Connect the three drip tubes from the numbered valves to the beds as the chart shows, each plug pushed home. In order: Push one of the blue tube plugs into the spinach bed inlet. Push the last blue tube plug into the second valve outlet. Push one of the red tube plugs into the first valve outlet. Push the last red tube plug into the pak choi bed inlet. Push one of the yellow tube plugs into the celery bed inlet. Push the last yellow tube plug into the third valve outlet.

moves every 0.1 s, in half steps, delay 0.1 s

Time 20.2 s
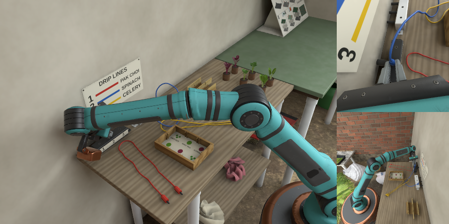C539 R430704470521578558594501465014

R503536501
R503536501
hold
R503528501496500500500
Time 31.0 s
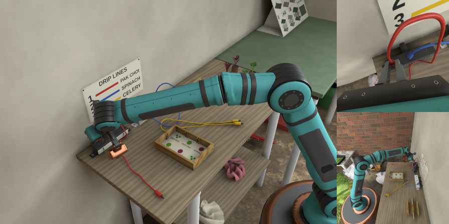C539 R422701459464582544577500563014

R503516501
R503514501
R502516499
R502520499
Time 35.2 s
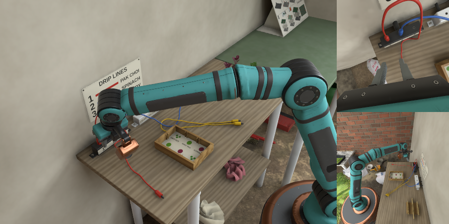C539 R439692442480595525577500564034

R608506403445494452500
R606510404445494452500
R605512405445494452500
R609514405445494452500
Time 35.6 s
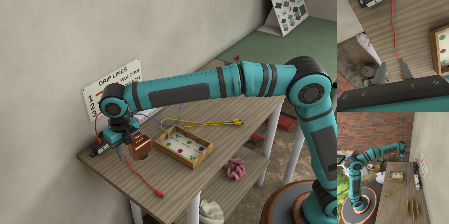C539 R457693426506600494575500566034

R610516407446492451500
R604522412451494455500
R593532422458494461500
R566542445470496470500
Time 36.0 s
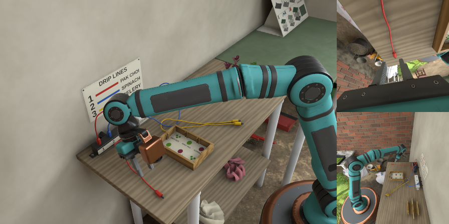C539 R474697410532589466572500569034

R539550467479498479500
R518544487487498487500
R509534496
R504518500
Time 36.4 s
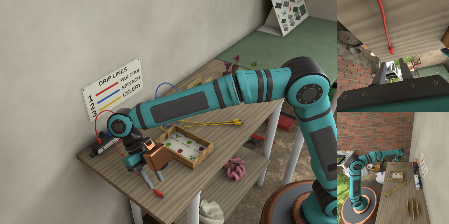C539 R481705404543579456571500570034

hold
hold
hold
hold
R505502497495502494500
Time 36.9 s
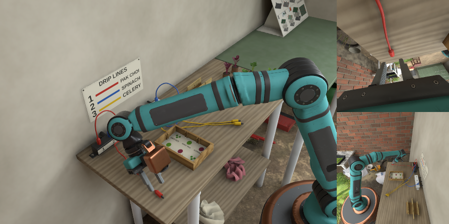C539 R481706405543579456571500570034

R506510495487504487500
R508520494479504479500
R506524495475502477500
R506528495475502477500
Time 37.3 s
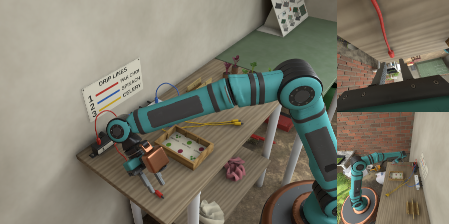C539 R482708404547573451572500569034

R504528498479502479500
R504524498484502486500
R502518499491500491500
R504510498496500496500
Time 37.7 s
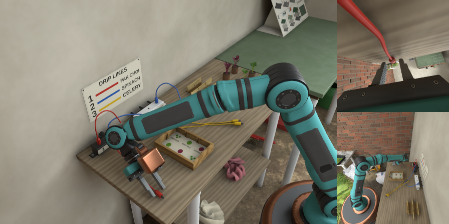C539 R482714403555559441573500568034

hold
hold
R502498499500500500466
hold
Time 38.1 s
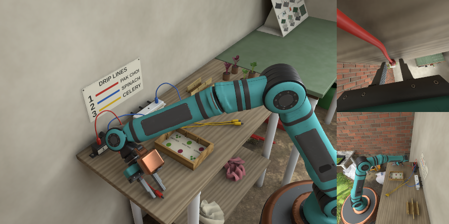C539 R482715403556557440573500568032

hold
hold
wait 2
R503484501
R503466501501500502500
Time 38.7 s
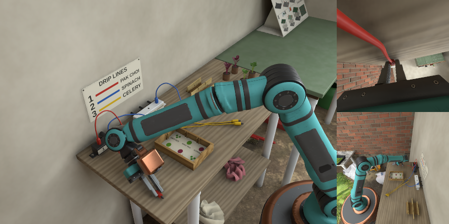C539 R482715403556557440573500568014

R503440501505500506500
R502420504510500511500
R501404524518500518500
R503400550525500523500
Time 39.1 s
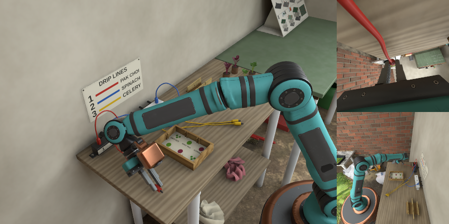C539 R482705404554561442573500569014

R504418585530500530500
R506444611534500532500
R506468629538500535500
R505484636538500537500
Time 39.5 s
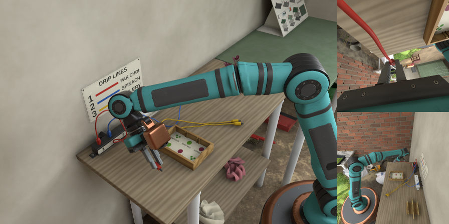C539 R482693418542578454573500568014

R505492636542498539500
R504498637542498539500
R503502635545498540500
R503504635545500540500
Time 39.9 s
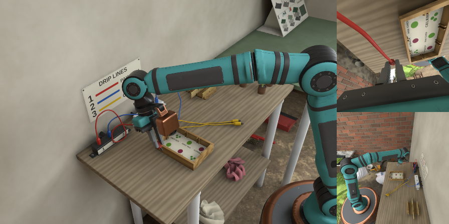C539 R483692441523594475573501569014

R502504633545500540500
R502504633543500541500
R500504634542498539500
R496504636542498539500
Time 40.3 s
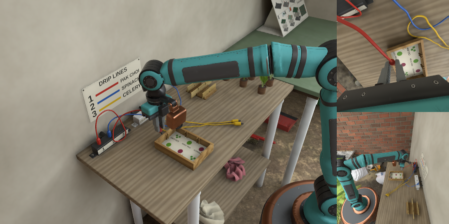C539 R483693464500600499572500569014

R495504637542498539500
R491506639539500538500
R487508639538500537500
R479512636535500534500
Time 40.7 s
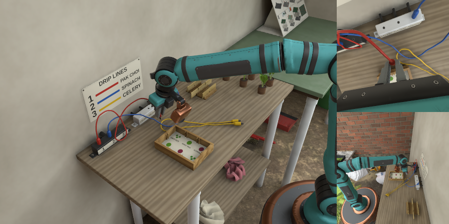C539 R481694487478595522572500570014

R464516621530500530500
R454520601525500523500
R450522574518500518500
R453520553513500513500
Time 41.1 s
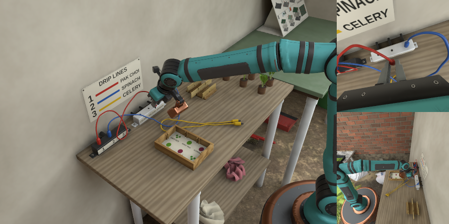C539 R475697507464586537572500570014

R466514535
R478508522
R490504512
hold
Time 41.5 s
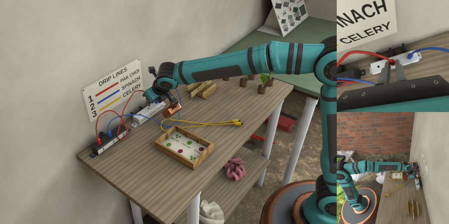C539 R469700513460582540572500570014

hold
R502498499
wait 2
R500504500
R498510501
R499516503
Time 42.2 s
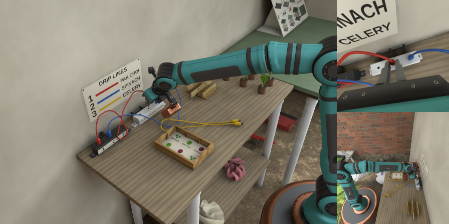C539 R468701513460582541572500570014

R501516502
R503516501
R502516499
R502516499
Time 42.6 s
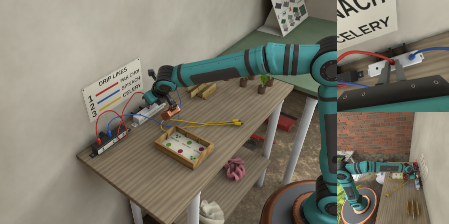C539 R468704514460582541572500570014

R502518499
R502522499
R502524499
R502530499
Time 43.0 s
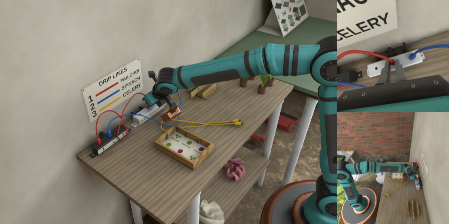C539 R468705514459581541572500570014

R502534499
hold
R502526499
hold
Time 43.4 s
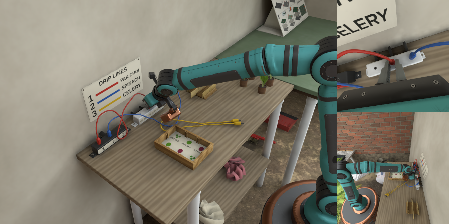C539 R468706514459581542572500570014

hold
R502514499
R502504499
R502496499
R502490499
hold
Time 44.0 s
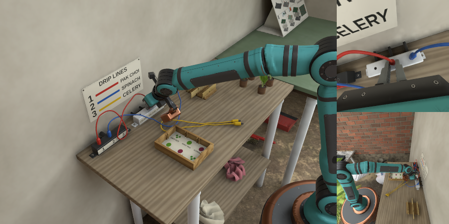C539 R468706514460582541572500570014

hold
R502490499
hold
hold
R502496499500500500500
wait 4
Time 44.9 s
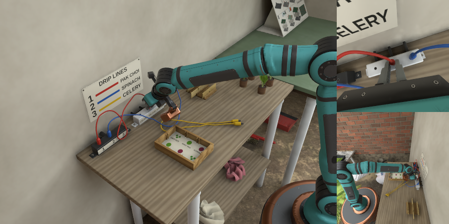C539 R468706514461583540572500570014

hold
hold
hold
R502496499500500500520
hold
hold
R503498501
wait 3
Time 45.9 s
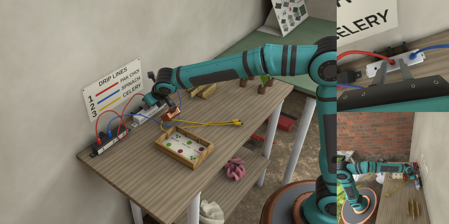C539 R468706514461583540572500570034

R510480493501500502500
R517462485
R531440473498512501500
R544430467494528496500
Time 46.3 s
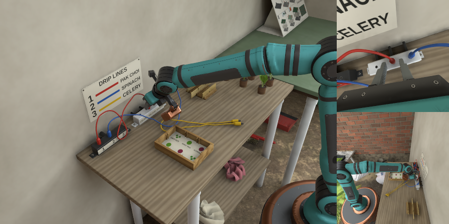C539 R469703512461582541572500569034

R567434464487554491500
R586448466478578487500
R598466469471596487500
R602478471468604489500
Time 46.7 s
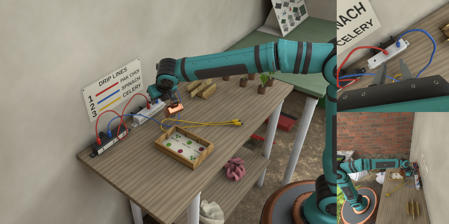C539 R480693506479588543590501543034

R598490473465608493500
R594496473463610498500
R586498475464610504500
R580500473465610511500
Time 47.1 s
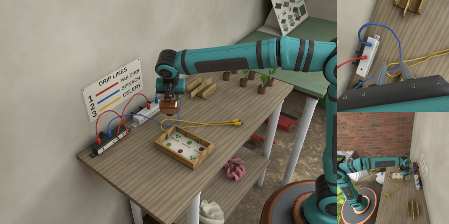C539 R496692502504596529598501481034

R575502476468610516500
R572504478470610521500
R566502480475608526500
R563502482480608528500
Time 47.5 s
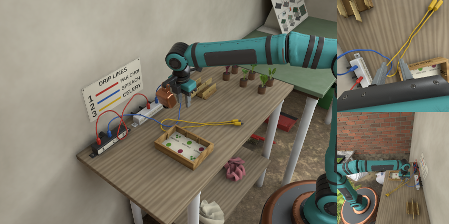C539 R509692498506600507567501426034

R562502485484608530500
R561504487489608532500
R560504490495606534500
R559502493502604535466
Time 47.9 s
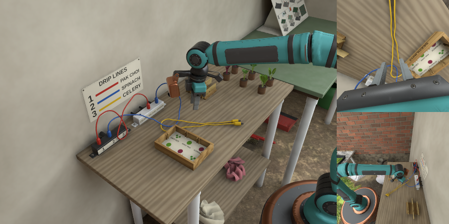C539 R519693495489599499509500400034

R560502495507600532500
R562504498511598530500
R562504498516594528500
R563506500517590525500
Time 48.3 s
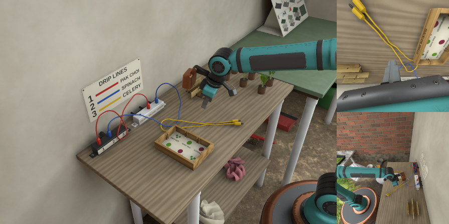C539 R529694495474596514451500413000

R563504500520586521500
R565506501521582519500
R569508499522582513500
R574512496523582511500
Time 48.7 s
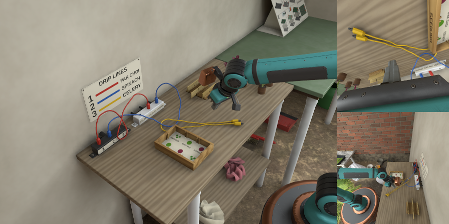C539 R539696495476589538415500447000

R572520497524578508500
R568528497523570506500
R548536498519558502500
R529540499515544499500
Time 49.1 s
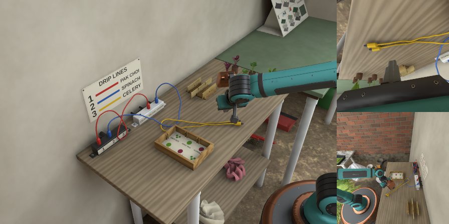C539 R551700494492582557401499488000

R513536500510530497500
R506528499
R504516500
hold
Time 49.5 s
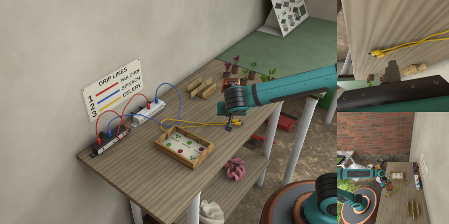C539 R553706494503579562400500505000

hold
hold
hold
R498510501507500501500
R496524502516500501500
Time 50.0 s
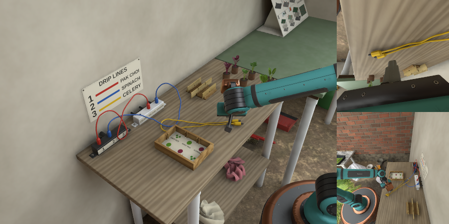C539 R553706495503579562400500505000

R496534500524500499500
R497536499526500498500
R499530498526500498500
R502524499520500499500
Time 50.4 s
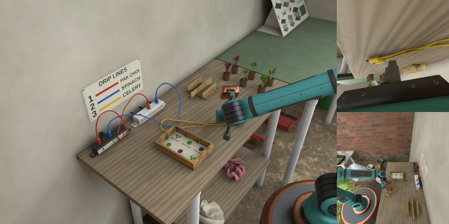C539 R553712495504570571400500505000

R503514501513500500500
R504508503
R503502510
R503500519
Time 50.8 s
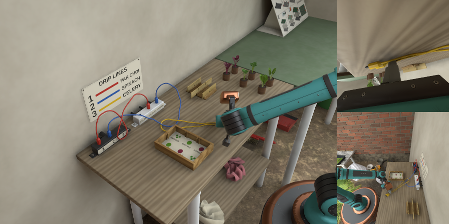C539 R553715495504564576400500505000

R504498525
R504498530
R502496526
R502494521
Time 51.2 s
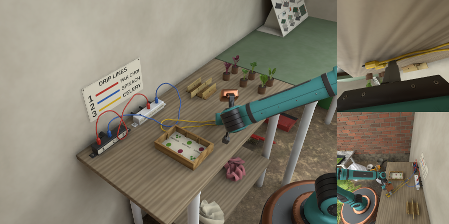C539 R553715500504564576400500505000

R504488512497500499500
R504478504494502501500
R504462500492512502500
R507450496490526503534
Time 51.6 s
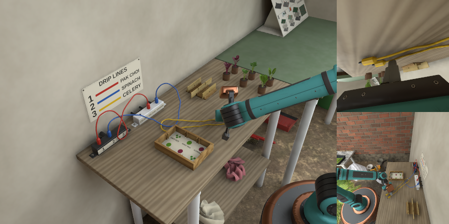C539 R553713502505566575400500506000

R512448492487550502500
R518458487484572504500
R522468482483586506500
R526476476484592508500
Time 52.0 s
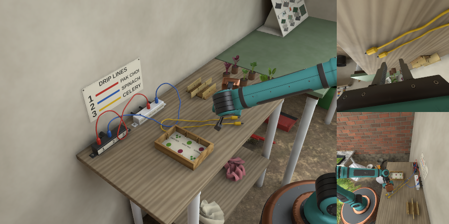C539 R555706501520571567404499529034

R530484470487594509500
R532490466488594508500
R532496466494588505500
R529500468496580502500
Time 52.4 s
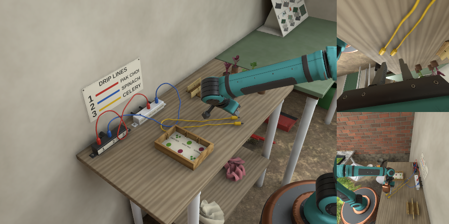C539 R560703496548578539438499578034

R522506473497566499500
R517510480499550498500
R512514487499532498500
R508516494500516500500
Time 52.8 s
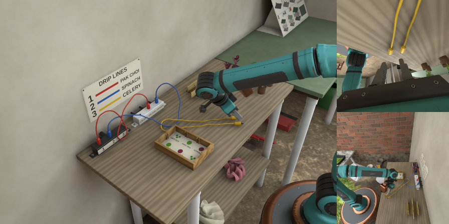C539 R563704492559579518470500596034

hold
hold
R502500499
hold
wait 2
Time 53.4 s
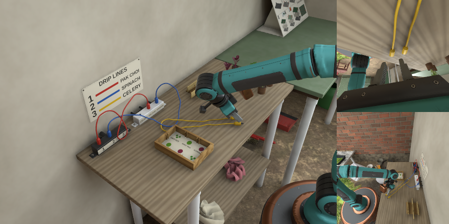C539 R563706491559579516475500597034

R505504502502506490492
R508510503504510480500
R509520504507512470500
R508526503508510467500
R505530502506508468500
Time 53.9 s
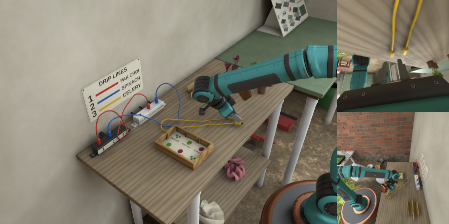C539 R564708491567573514479500598026

R505528502506504472500
R503526501504502480500
R504520500503500487500
hold
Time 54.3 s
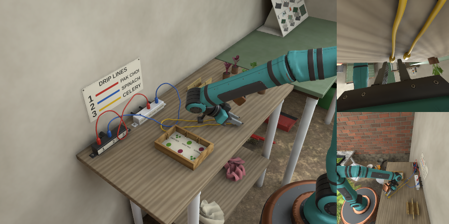C539 R565713492579560514482500598026

hold
hold
R502498499500500500474
hold
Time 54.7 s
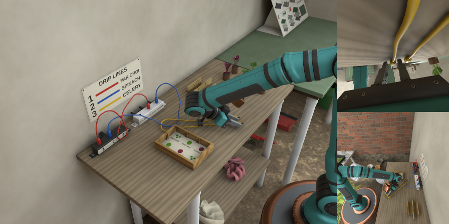C539 R565715492580558515482500598026

hold
hold
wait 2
R502486499500500504500
R500472500498500510500
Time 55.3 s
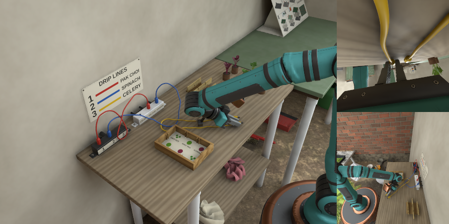C539 R565715492580558515482500598014

R500450500496500520500
R496430500495498530500
R485414501493498539500
R469408500491496549500
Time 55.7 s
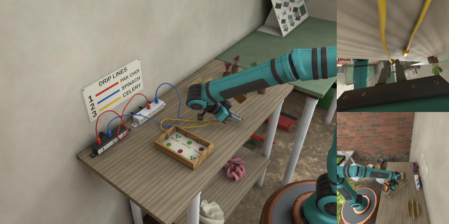C539 R564708492575565514482500598014

R444418504489494555500
R420434504487494560500
R401454507487494560500
R392466507486494561500
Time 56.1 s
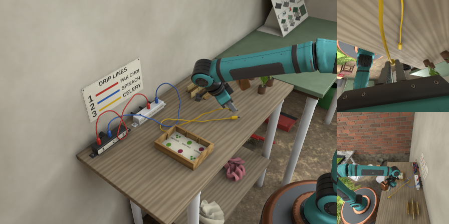C539 R556695492552585511479500598014

R387476507486494561500
R387480507487492563500
R385484506485492564500
R383488507484494562500
